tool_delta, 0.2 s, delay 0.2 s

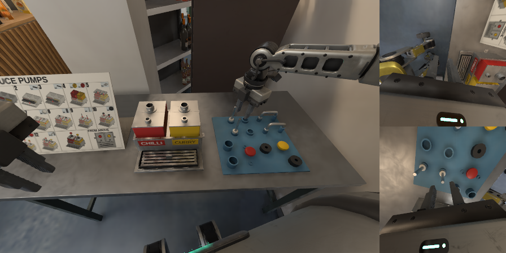R 205 368 397, 0 100 0, 54 0 -84, 34. L -261 235 93, 0 100 0, 10 0 100, 22. Base. Head -17 49. Camera 1267, 0 75 66, 100 0 0

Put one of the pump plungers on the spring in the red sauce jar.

R500499512500500500494 L500500500
